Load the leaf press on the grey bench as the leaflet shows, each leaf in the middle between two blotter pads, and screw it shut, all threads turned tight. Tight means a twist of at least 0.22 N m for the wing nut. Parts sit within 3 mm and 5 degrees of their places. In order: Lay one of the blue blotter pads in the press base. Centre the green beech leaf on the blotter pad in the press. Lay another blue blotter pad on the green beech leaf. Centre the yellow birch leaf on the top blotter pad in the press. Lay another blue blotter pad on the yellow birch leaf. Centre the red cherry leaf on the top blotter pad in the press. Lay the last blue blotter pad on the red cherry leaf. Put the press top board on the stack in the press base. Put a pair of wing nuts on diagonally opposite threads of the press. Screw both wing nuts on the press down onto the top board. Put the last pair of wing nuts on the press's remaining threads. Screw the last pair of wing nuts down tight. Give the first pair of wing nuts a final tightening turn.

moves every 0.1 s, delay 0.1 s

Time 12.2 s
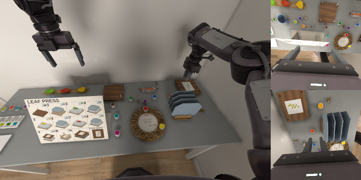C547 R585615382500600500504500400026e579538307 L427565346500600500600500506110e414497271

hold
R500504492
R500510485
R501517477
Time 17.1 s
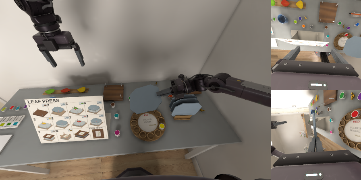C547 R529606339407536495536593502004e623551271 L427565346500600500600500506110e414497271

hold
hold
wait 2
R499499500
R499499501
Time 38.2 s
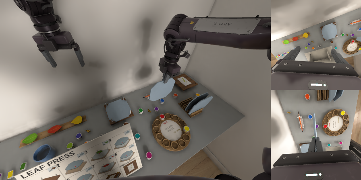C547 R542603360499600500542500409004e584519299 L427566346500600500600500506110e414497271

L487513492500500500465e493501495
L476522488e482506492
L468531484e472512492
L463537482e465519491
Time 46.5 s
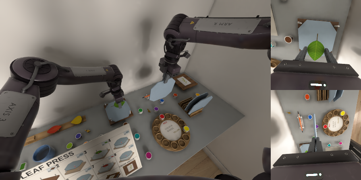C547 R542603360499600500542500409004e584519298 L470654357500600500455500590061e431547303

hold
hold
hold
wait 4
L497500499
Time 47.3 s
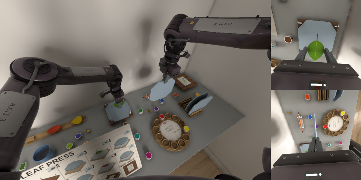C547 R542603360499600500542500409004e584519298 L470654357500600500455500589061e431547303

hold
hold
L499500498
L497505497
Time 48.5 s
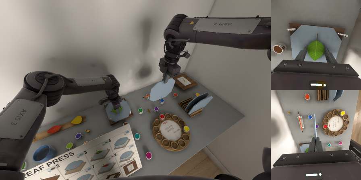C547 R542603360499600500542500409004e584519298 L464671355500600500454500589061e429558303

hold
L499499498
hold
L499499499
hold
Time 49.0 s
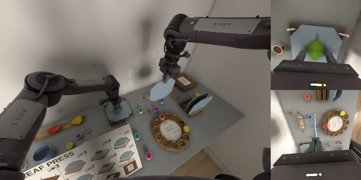C547 R542603360499600500542500409004e584519298 L464671355500600500454500589061e429559303

hold
hold
L501499499
L502499499
hold
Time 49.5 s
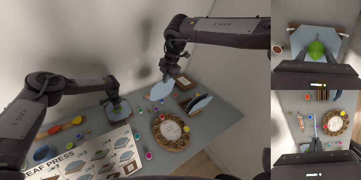C547 R542603360499600500542500409004e584519298 L465671355500600500454500589061e430559303

L500500498500500500512
hold
L499499499
hold
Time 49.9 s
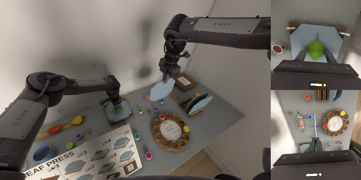C547 R542603360499600500542500409004e584519298 L465671355500600500454500589064e430559303

hold
hold
L499492498
L498485498
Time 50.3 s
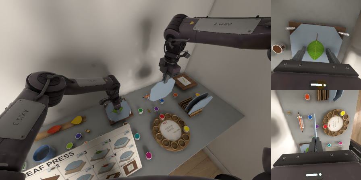C547 R542603360499600500542500409004e584519298 L465671355500600500454500589073e430559303

L494477497
L487472494500500500506
L473475491500499500500
L460483488
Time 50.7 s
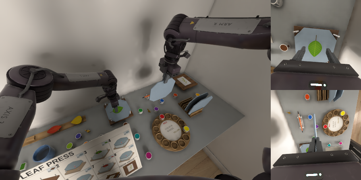C547 R542603360499600500542500409004e583519298 L461660354500600500454500589073e424552302

L448492484
L442498482500499500500e456501479
L439501481
L439502481499499500500
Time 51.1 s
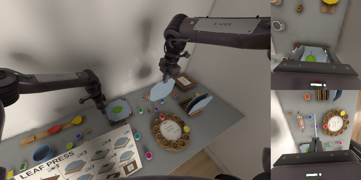C547 R542603360499600500542500409004e584519298 L438658347500600500453500588079e406548294

L440502482e466506474
L441503482500499500500
L444504482
L450504484500499500500e480508478
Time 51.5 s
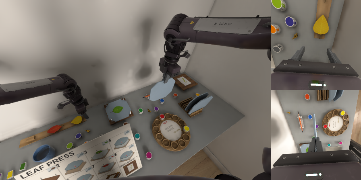C547 R543602360499600500542500409004e584519298 L412659340500600500452500588079e390549281

L463504488e488509485
L477503492
L490500497
hold
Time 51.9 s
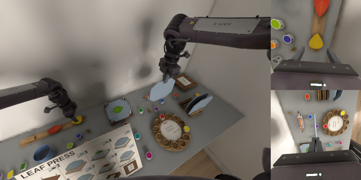C547 R543603360499600500542500409004e584519299 L397661336501600500451500587079e384552273

hold
hold
hold
hold
hold
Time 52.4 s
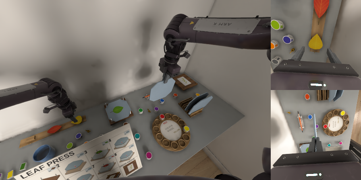C547 R543603360499600500542500409004e584519298 L397661335500600500451500587079e383552273

hold
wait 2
L503499499
hold
hold
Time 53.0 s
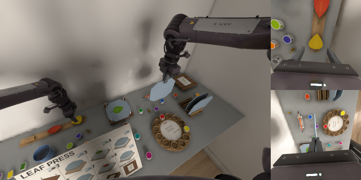C547 R543603360499600500542500409004e584519299 L398661336500600500451500587079e383552273

hold
L501507498500501500500
L502517498500502500500
L502525499500502500500
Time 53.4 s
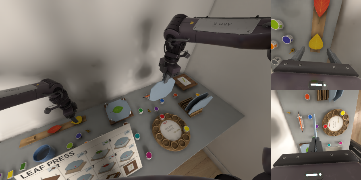C547 R543603360499600500542500409004e584519299 L398662336500600500452500587079e384552274

L501527499500503501500
L501520499
L501510499
L501503499
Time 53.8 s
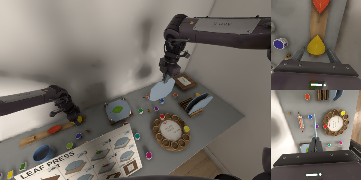C547 R543603360499600500542500409004e584519298 L398674335500600499455500589079e387557277

hold
hold
L501499499501500500485
hold
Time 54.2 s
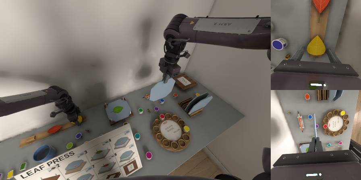C547 R543602360499600500542500409004e584519299 L398674335500600500455500589079e387558277

L500499498500500500500
hold
hold
L501498499
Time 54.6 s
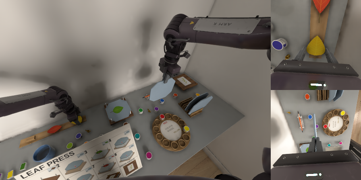C547 R543603360499600500542500409004e584519298 L398674335500600500455500589065e386558277

hold
hold
L501499499
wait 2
L501494499
L501487499
L501477499
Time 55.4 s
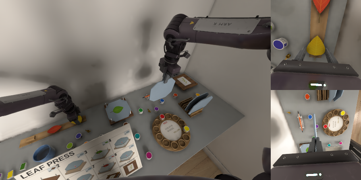C547 R543603360499600500542500409004e584519298 L398673335500600500455500589065e386558277

L501468499
L500459499
L500453499
L501453499
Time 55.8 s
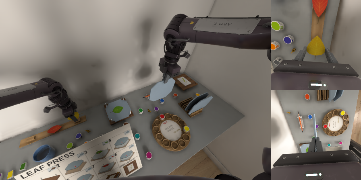C547 R543603360499600500542500409004e584519298 L398658335500600500455500589065e383552273

L501457499
L501468498
L501479499
L501490499
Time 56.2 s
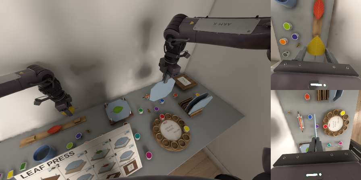C547 R543603360499600500542500409004e584519299 L398642335500600500455500589065e380545268

hold
hold
L501499499
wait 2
B500499504
B501495515
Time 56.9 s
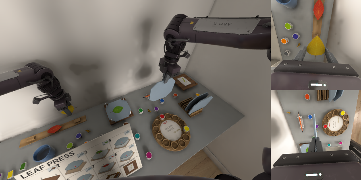C547 R543603360499600500542500409004e584519299 L398640335500600500455500589065e380544268

B503490531
B504484546
B505480558
B506478565
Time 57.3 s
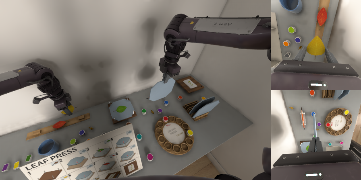C547 R543602360499600500542500409004e585519299 L398640336500600500455500589065e381544268

B507478568
B507478567
B506479563
B505482554
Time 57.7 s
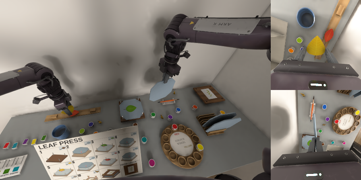C547 R542603360499600500542500409004e584519299 L398640336500600500455500589065e380544268

B503487541
B502492526
B501497511
hold
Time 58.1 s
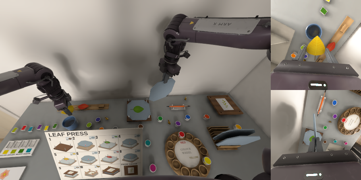C547 R542603360499600500542500409004e583519299 L398640335500600500455500589065e380544267

L500499499
hold
hold
hold
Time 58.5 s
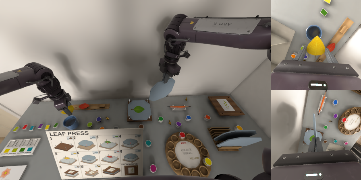C547 R543603360499600500542500409004e584519298 L398640335500600500455500589065e381544268

R499492498500496504500
R494486498501491509500
R488488497502484517500
R482496494504478523500
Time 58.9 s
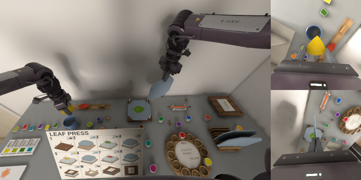C547 R541600360493600500548503412004e587518297 L398640335500600500455500589065e381544268

R481515494507476527500
R481535496509475529500
R484547497512475529500
R487551497515476530500
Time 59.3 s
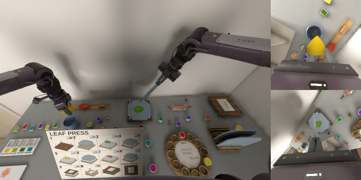C547 R531608359451587499570538440004e601529293 L398640336500600500455500589065e380544268

R489552497518478530500
R492551497520481530500
R494548498520484528500
R496545498520487525500
